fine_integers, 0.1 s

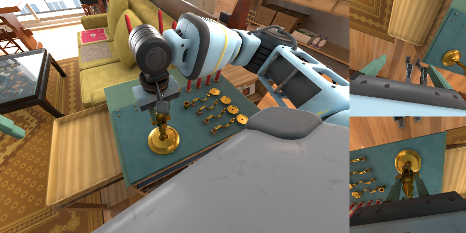R 435 -132 200, 1 -1 -100, 6 100 0, 36. L 473 225 306, 0 0 -100, 0 -100 0, 110. Base. Head -32 54. Camera 197 -39 533, 50 -31 -81, -53 -85 0
43513,-13188,19989,960,31341,-78,3601,47301,22454,30563,31390,-23,-14,11000,0,0,0,-5596,9412

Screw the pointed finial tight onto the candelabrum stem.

43526,-13186,19987,-6540,30680,-101,3601,47306,22465,30550,31390,-22,-17,11000,4,1,2,-5594,9412
